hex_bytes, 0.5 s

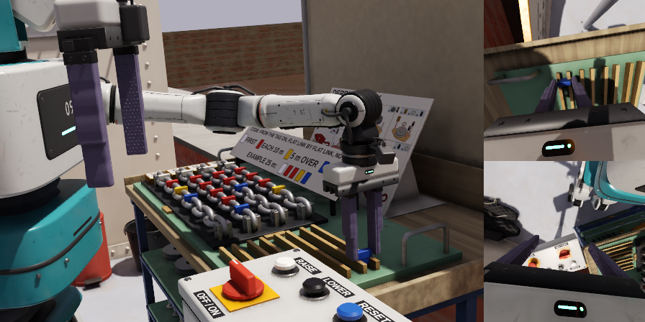R -143 126 572, 0 100 0, 7 0 100, 128. L 189 403 908, 0 100 0, -91 0 -41, 37. Base. Camera 454, -2 24 97, 100 8 0

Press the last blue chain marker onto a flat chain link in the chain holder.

8008008008008008000007F47FF73D800800800FF8800800800
